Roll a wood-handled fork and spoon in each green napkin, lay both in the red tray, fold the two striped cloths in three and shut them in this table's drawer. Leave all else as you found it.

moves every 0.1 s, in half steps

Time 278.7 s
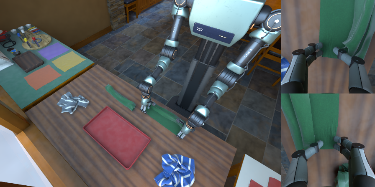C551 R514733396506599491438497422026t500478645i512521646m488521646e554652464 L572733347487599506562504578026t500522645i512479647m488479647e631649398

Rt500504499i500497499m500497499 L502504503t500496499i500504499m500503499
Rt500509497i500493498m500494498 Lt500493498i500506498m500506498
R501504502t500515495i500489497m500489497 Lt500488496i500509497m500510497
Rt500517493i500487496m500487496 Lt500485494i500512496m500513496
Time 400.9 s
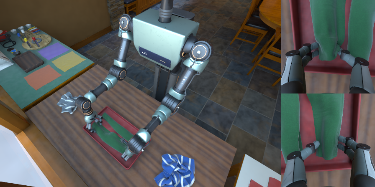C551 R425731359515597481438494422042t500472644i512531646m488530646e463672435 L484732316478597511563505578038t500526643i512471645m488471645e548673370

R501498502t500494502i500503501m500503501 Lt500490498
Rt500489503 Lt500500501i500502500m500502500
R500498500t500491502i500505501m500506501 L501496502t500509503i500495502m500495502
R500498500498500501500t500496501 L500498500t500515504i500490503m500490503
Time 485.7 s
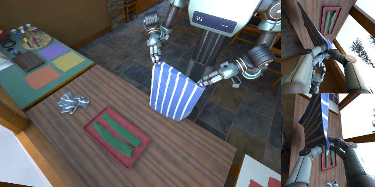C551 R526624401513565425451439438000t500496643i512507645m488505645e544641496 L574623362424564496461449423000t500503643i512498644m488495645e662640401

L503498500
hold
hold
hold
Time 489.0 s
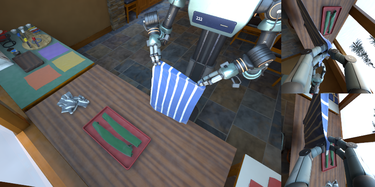C551 R526624401515565425450440438000t500496643i512507645m488505645e543640497 L575624362424565497460451423000t500503643i512498644m488495645e664640401

R528500539508496484500 L532500538516506495500
R528500539508496484500 L532500538518504496500
R526500536508494484500 L530500535518504496500
R524502534508494484500 L526502530518504496500
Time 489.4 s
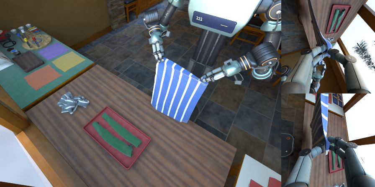C551 R532624409524567430446449433000t500496643i512507645m488505645e535637507 L581624370426567507457461419000t500503643i512498644m488495645e676637396

R522504531506496482500 L525502529518506496500
R522504531506496482500 L524502527518506496500
R522502528508494484500 L523502525518504496500
R521502527508494484500 L523502525519504495500
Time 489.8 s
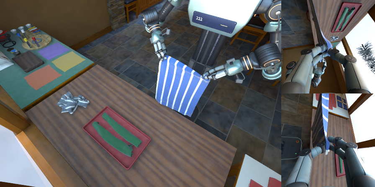C551 R536625414533567434443458429000t500496643i512507645m488505645e528631518 L585625375428567518453472416000t500503643i512498644m488496645e687631391

R520504525506496485500 L521502524515504496500
R517504525506498488500 L519504524513502497500
R517504525504498489500 L520504525512502499500
R516506523504498489500 L519504524509502498500
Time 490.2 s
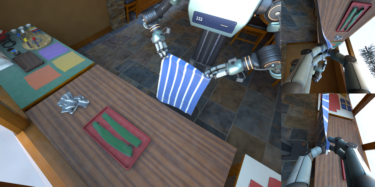C551 R540626419540566437441466427000t500496643i512507645m488505645e523624526 L589626380430566526451481415000t500504643i512498645m488496645e695626389

R517506522503498490500 L519506521509502498500
R515506519504498492500 L515508516509500498500
R511508514504498492500 L511508511510500497500
R506510508504498492500 L509510508509502498500
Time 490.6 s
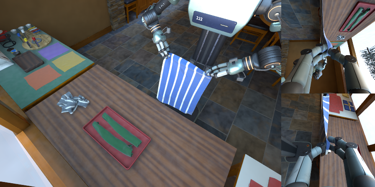C551 R543628423545565439440472425000t500496643i512507645m488505645e521619531 L592627383431566530450487414000t500504643i512498645m488496645e701621388

R504512505503500495500 L505512503506502498500
R502516503506500498500 L502516503502500496500
R502522503506500501500 L501522502501498494500
R501526502506502501500 L502528503499498493500t500484491
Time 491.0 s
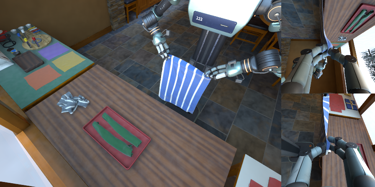C551 R543631423547566442440476424000t500496643i512507645m488505645e526624530 L592631384432566532450491414000t500504643i512498645m488496645e699624392

R502532503507502502500 L502532503499500493500
R502534503 L501534502499500493500
R501538502505500503500 L501538502499498493500i500512494
R500538503507500502500 L501538502
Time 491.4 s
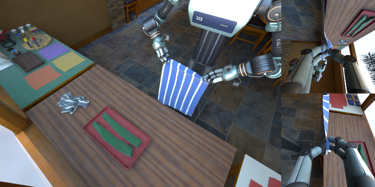C551 R543639423546569444439478424000t500496643i512507645m488505645e535630526 L592639384436569532450493414000t500504643i512497645m488496645e693631400

R501524502 L501524502499500496500
L503508500
hold
hold
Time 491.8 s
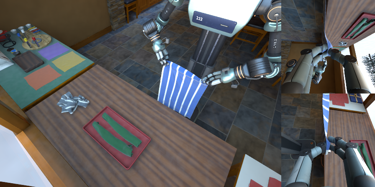C551 R543642423545570445439480423000t500496643i512507645m488505645e539632525 L592642384437571532450494414000t500504643i512497645m488496645e691633403

hold
hold
hold
hold
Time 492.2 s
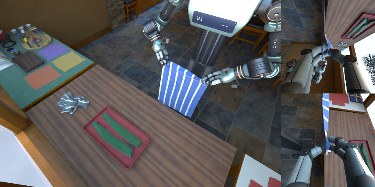C551 R543642423545570445439479423000t500496643i512507645m488505645e539632524 L592642384437571532450494414000t500504643i512497645m488496645e691633403

hold
hold
hold
hold
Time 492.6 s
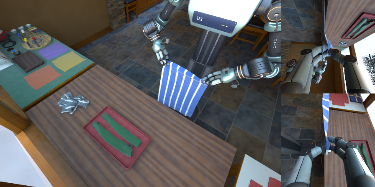C551 R543642423545570445439479423000t500496643i512507645m488505645e539632524 L592642384437571532450494414000t500504643i512497645m488496645e691633403

hold
hold
hold
hold
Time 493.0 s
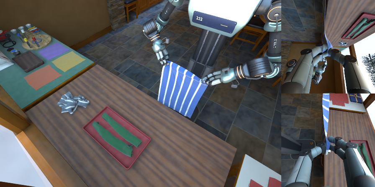C551 R543642423545570445439479423000t500496643i512507645m488505645e539632524 L592642384437571532450494414000t500504643i512497645m488496645e691633403

hold
hold
hold
hold
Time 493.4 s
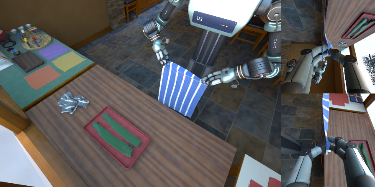C551 R543642423545570445439479423000t500496643i512507645m488505645e539632524 L592642384437571532450494414000t500504643i512497645m488496645e691633403

hold
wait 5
R494506492500502503500 L494506492497498500500
R485512481502502506500 L485512481495498497500
R480516475503502508500 L480516475493498495500
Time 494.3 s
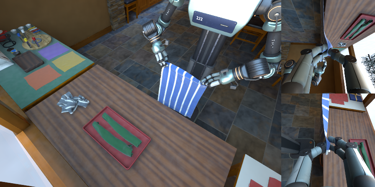C551 R541644420543572445439479424000t500496643i512507645m488505645e542635521 L590644381437572530450493414000t500504643i512497645m488496645e687635405

R479516473503502508500 L479516473493498495500
R477518475503502508500 L480516475492498496500
R480516478502502509500 L481516476492498496500
R483514478502502509500 L483516478493498495500
